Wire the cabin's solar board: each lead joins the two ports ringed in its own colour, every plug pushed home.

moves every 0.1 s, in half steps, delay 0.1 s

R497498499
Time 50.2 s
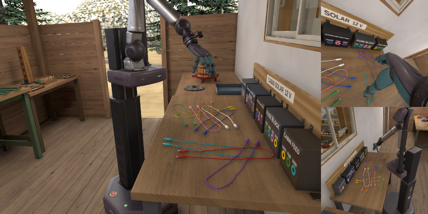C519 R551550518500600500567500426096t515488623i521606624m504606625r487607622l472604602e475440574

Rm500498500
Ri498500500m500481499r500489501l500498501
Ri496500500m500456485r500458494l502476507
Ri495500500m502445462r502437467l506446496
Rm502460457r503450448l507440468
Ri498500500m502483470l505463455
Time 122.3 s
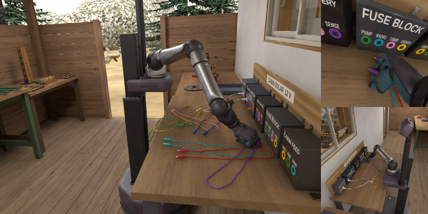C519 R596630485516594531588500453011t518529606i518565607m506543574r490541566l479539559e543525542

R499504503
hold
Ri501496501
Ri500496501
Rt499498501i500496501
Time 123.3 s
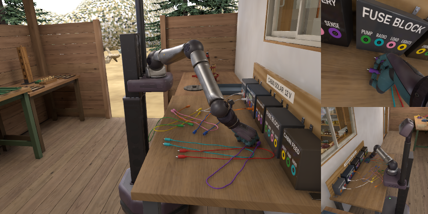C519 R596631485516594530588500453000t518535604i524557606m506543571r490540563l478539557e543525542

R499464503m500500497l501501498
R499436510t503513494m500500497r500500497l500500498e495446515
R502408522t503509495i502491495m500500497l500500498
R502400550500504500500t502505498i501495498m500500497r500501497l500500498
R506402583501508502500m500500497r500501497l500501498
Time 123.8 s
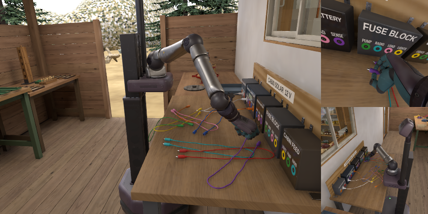C519 R597620486516594530588500453001t518535605i518558607m507543566r490540559l479540553e542518545

R508412614501512502500i501494497m500501498l500501498
R510420637501514502500t501507497i501493496m500501498r500501498
R511426647501514502500t501509496i502491495m500501499e488380601
R510430653502514503500t501510495i502490494m500501499r500502499e480388603
R510432653502514503500t501512494i502489493e474398604
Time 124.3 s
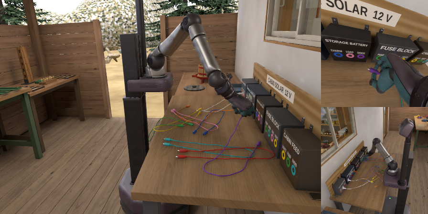C519 R599603510518594529583501445002t518535606i519558608m507544563r490542556l478541551e543493561

R511432654502514503500t502513493i503487492e469406607
R511434654502516503500t502514493e462416607
R512438656502518503500t502515493i503486492
R510444657505522504500
R510454660505528504500
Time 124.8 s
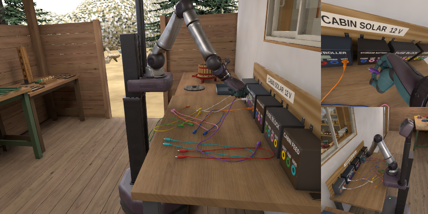C519 R603590542520594528576503435001t518535605i518558607m506545563r490543556l478541551e536473583

R509466651505532504500
R507482636505534504500
R507496620505536504500
R506510606506536506500
R505520593505538504500t502513493
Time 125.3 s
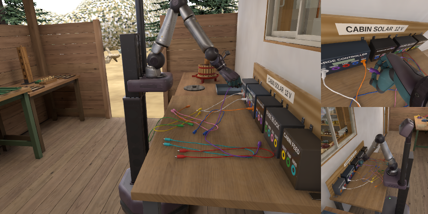C519 R605584571524594526558507419001t518536605i518558608m506545563r490543556l478541551e529465604

R503530582507540503500t502508496i502491495l500501499
R502534578507542503500t501505498i501493497
R504550580508550502500e538544617
R504572584509562504500e548562623
R509594588511572503500t501507497e560580620
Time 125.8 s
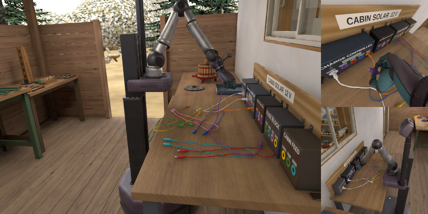C519 R607592588529593522530513406002t518534606i518558608m506545563r490543556l478542550e535469627

R515604587513576502500e563588600
R523596570512564500500t501508496i502491495l501500501e563584570
R534578545507546500500t501510496i502490494e558572538
R532550523504526500500t501511495i502489493
R523528507t501507497i501493496
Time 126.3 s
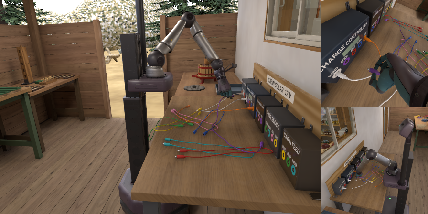C519 R612611602536592514487520403002t518535606i518558608m506545563r490543556l478542551e548486647

R511510503t501506498
hold
hold
hold
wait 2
R497498495
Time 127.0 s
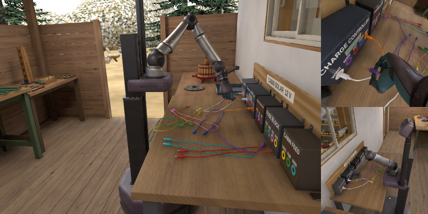C519 R615613603537592513484521403002t518534606i518558608m506545563r490543556l478542551e551489647

hold
hold
hold
R498500497500502500500
hold
hold
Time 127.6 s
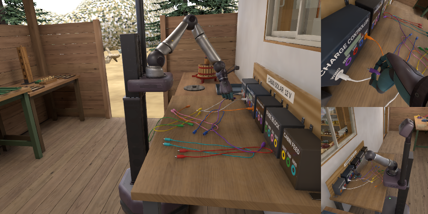C519 R615613602537592513483521404002t518534606i518558608m506545563r490543556l478542551e551489647

R497498499
R502498499
R520498495
R545500489
R566506486501502502500
R574510483
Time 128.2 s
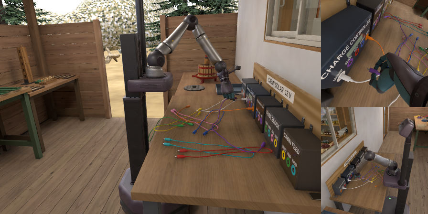C519 R617613602537592513483520404002t518534606i518558608m506545563r490543556l478542551e553490646

R566520486501502502500
R549526489
R531522493
R520512495
R515504498
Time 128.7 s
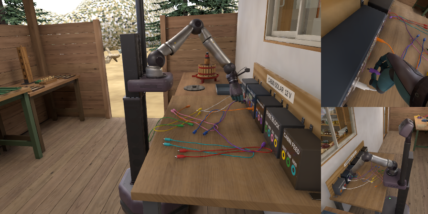C519 R630617599536592513482521404002t518534606i518558608m506545563r490543556l478542551e561497641

R514500496
R510500497
hold
Rt502508496
Rt502509495i502491495
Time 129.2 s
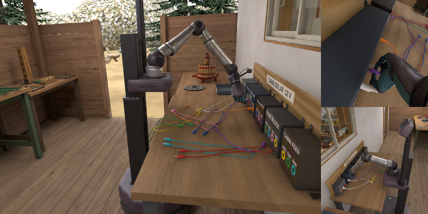C519 R633618599536592513482521404002t517534606i518558608m506545563r490543556l478542551e562499640

Rt502511495i502489494
Rt503513494i503488493
R504496500t504520489i504481488m500500501r500499501l500499500
R510496501t505525484i504476481
R519494505t504525483i500476480
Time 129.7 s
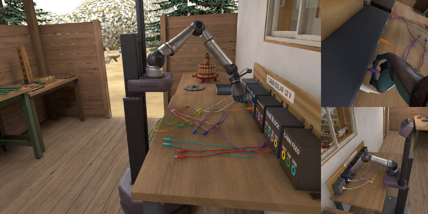C519 R632618598536593513481520404001t518536606i524558608m506545563r490543556l478542551e562499640

R523494503i504475481m500500499r499501499
R523494503
R524494504
hold
R515496505
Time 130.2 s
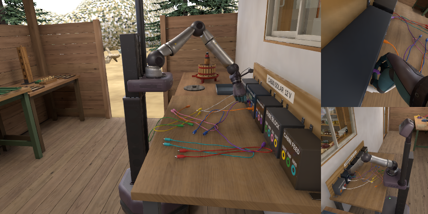C519 R635618599536593513481520404000t516537605i518558607m506545562r490543556l478541551e563500639

R515494505
hold
hold
R505496501t505517490i504481488
R499498498t501505497i501493497
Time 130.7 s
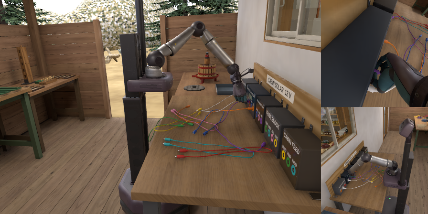C519 R635618599536593512481520404000t516537605i518558607m506545562r489543556l478541551e563501639

R498500497t500499500i500501500
R499500498t500497501i500503500
Rt500497500
R495494499
R481476500i500501500
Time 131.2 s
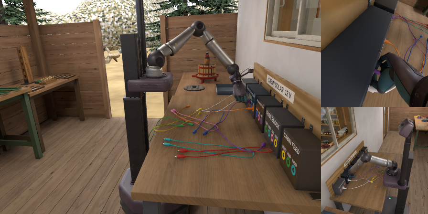C519 R635618599536592513482521404005t516533605i518562608m506545562r489543556l478541551e563500640

R468458494
R457454456497494499500t500501500e475450478
R453464409496490500500t501500501m500499505r500498503l500500503
R456480365494484501500t501499501m500498507r500499503l500499503
R462492343494482501500m500499508r500498506l501498506
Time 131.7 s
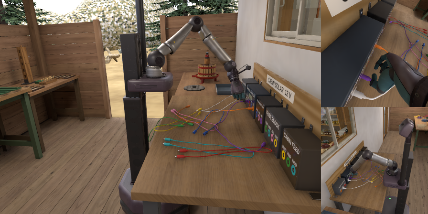C519 R628612591536593513485519403006t517533606i518562608m507544565r490542558l478541552e559493637

R465500332493480500500m500500506r500499503l501499503
R464504328493480500500m500500504l500500503
R463506326490480499500m500500503r500500502l500500502
R465506325490480499500t501499500r500501503
R466506327490480499500r500500502
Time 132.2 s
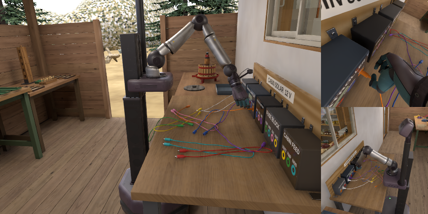C519 R621612556533593513499514401006t517532606i518563608m507543574r490541563l478540558e562491618

R466504327492480498500t500499500r500500502l501500501
R464504328492480498500
R463504326492480498500l501500501
R464504328492480498500r500499501
R466506327492482498500
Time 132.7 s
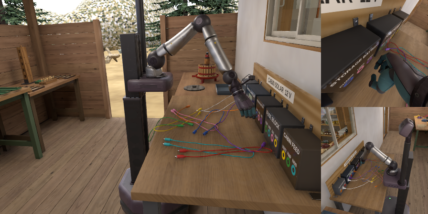C519 R614614521532594512514508401007t517531606i518563608m507543574r490541565l479539559e561494589

R466506327493480497500
R464506328492480495500
R463510331492482495500e354574315
R465518341492484495500e350598336
R471534375493488497500e384606376
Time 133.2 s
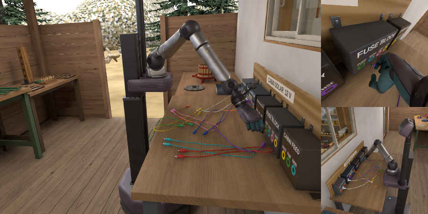C519 R608616486531594512528503404007t517531606i518563608m507543574r490540566l479539559e540502551

R478546413495492496500e429596421
R489540458e470564462
R495524484e492534484
Re500512496
hold
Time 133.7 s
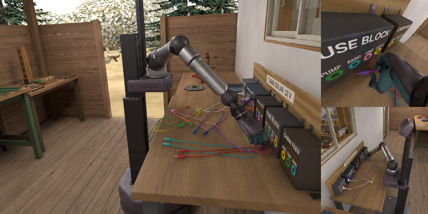C519 R605623471532594512533500406007t517531606i518563608m507543574r490540566l479539559e524519534

hold
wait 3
R499496505
hold
hold
hold
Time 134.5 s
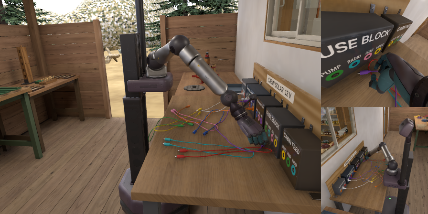C519 R605623472533594512533500406007t517531606i518563608m507543574r490540566l479539559e524518534

R499498503
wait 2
R499502498498492501500
R500506496498482501500
R498508489500474500500
R498506485500468500500
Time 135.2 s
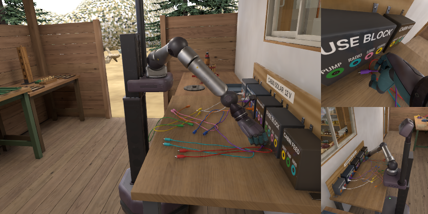C519 R605624472531594513538500408007t517531606i518563608m507543574r490540566l479539559e522521533

R497506483499466498500
R497506483499464498500
R496506486499464498500
R496510486500466500500
R496522489499474498500
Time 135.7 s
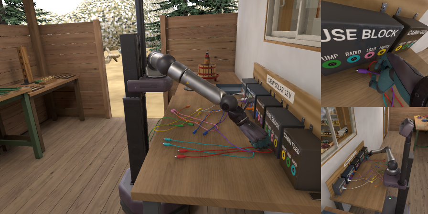C519 R605626468527594520559500419007t517531606i518563608m507543574r490540566l479539559e507540526

R497532495499482498500
R497528499
R498514501500496500500
Ri499501500
hold
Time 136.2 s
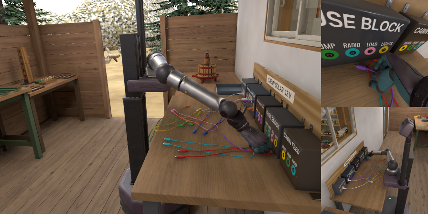C519 R604630467525594523567500426007t518531606i518562608m507543574r490540566l479539559e506551526

hold
Rt499505501i500496501
hold
Ri501495500
Ri501495500
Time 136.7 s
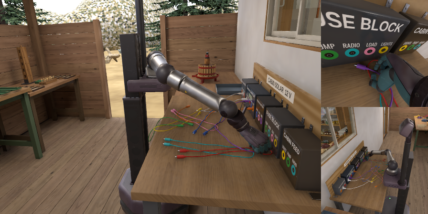C519 R604630467525594523567500426003t518533607i518560608m507543574r490540566l479539559e506551526

Ri501495500
Rt499502500i500495500
Rt499498500i500495500
Ri500495499
Ri501495499
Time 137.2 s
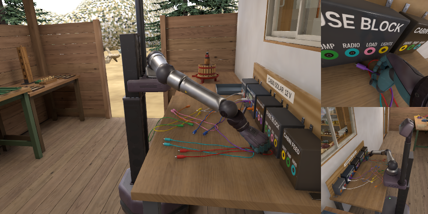C519 R604630467525594523567500426000t518534606i519552608m507543574r490540566l479539559e506551526

Rt499500500i500499500
Rt500504499i501497498m500500499r500500499l500500499
Rt500508497i501494496m500500497r500500497l500500497
R499502505t501510496i502492495
R493488511500498500500t500510496m500500497r500500497l501500497
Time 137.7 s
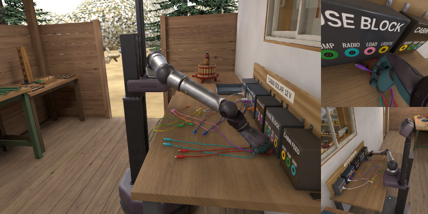C519 R604630467525594523567500426000t518535605i520550607m507543572r490540564l479539557e506551526

R485472518500494500500i502492495m500500497r500500497e471482494
R467468534500488500500t500508497m500500497l501501498e442476493
R449472551500482500500t500505498i501495497m500500497r500500497l500501498
R441486566500480500500t500504499m500500497l500500498
R446498572500480500500t500505498m500500497r500501497l500500498
